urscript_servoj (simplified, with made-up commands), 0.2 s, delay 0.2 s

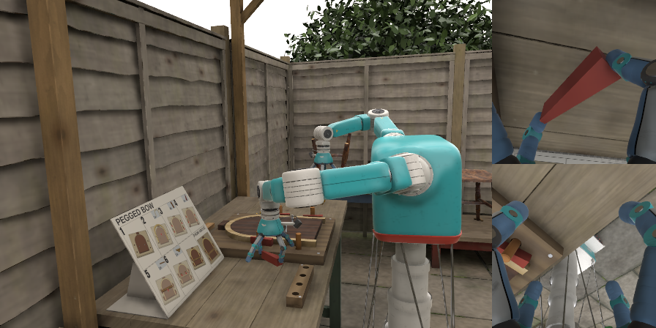R joints 97 102 -94 125 -76 79 38, 349 -408 189, 1 0 -100, -100 -3 -1, 102, tips 0 -58 123, 57 0 123, 0 58 123, -58 0 123. L joints 76 60 -81 108 -94 77 -149, 439 237 62, 0 0 -100, -84 55 0, 80, tips 0 45 123, 95 0 109, 0 -48 123, -95 0 109. Torso joints 416. Base. Camera 124 1426 557, 31 -94 -15, -95 -31 -4
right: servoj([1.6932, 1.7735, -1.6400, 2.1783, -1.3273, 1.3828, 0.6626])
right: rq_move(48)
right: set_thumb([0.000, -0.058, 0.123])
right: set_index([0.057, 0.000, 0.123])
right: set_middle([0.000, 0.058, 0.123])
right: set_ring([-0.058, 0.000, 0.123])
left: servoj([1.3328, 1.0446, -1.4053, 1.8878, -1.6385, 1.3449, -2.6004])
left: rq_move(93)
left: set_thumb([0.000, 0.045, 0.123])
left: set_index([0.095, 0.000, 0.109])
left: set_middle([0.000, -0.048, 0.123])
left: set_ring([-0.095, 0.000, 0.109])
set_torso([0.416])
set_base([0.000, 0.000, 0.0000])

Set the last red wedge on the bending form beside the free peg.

right: servoj([1.6956, 1.7742, -1.6384, 2.1778, -1.3251, 1.3858, 0.6621])
right: rq_move(47)
right: set_ring([-0.057, 0.000, 0.123])
left: servoj([1.5130, 1.0829, -1.3375, 1.9504, -1.4465, 1.4745, -2.3793])
left: rq_move(123)
left: set_thumb([0.000, 0.035, 0.121])
left: set_index([0.096, 0.000, 0.108])
left: set_middle([0.000, -0.033, 0.122])
left: set_ring([-0.097, 0.000, 0.107])
set_torso([0.415])
set_base([0.000, 0.000, -0.0004])
